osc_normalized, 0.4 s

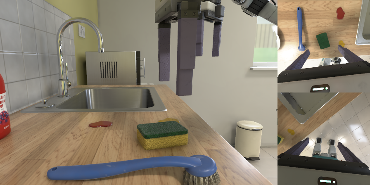R 367 68 1104, 0 0 -100, 0 -100 0, 128. L 265 440 1041, 3 -5 -100, 77 -63 6, 128. Camera 50 750 1085, 70 -70 -18, -71 -71 -1

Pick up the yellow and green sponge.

[0.000, 0.000, 0.000, 0.000, 0.000, 0.000, -1.00, 0.083, 0.051, -0.238, 0.049, 0.050, 0.203, -1.00]
